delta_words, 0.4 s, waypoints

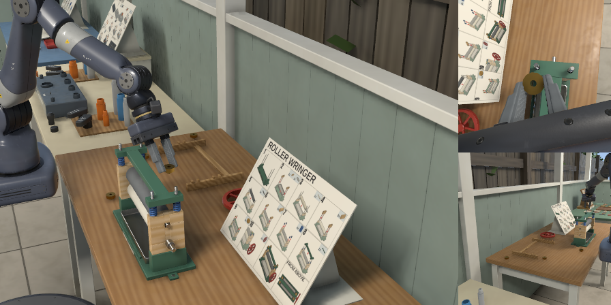R -156 624 1332, 35 86 -36, -71 0 -70, 27. Base. Camera 898, 0 41 91, 100 1 0

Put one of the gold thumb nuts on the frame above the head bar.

R left 2 up 2 near 5 cw 1 close 27 B500500500
